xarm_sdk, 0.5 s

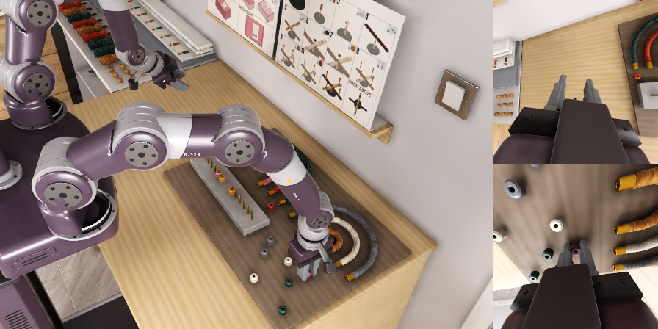R 495 -374 24, 0 0 -100, 100 0 0, 18. L 483 299 203, 67 18 -72, -18 -90 -39, 36. Base. Camera 36 -864 973, 37 64 -67, 86 -50 0
right.set_servo_cartesian([494.7, -374.0, 24.1, 179.9, 0.0, 90.2])
right.set_gripper_position(163)
left.set_servo_cartesian([482.7, 298.7, 202.9, -151.2, -35.1, -29.0])
left.set_gripper_position(323)
base.move(0.0, 0.0, 0.0)

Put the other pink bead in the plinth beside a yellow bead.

right.set_servo_cartesian([489.9, -324.2, 64.3, 179.7, 0.0, 90.2])
right.set_gripper_position(109)
left.set_servo_cartesian([482.7, 298.5, 202.9, -151.2, -35.1, -29.0])
base.move(0.1, 0.1, 0.0)
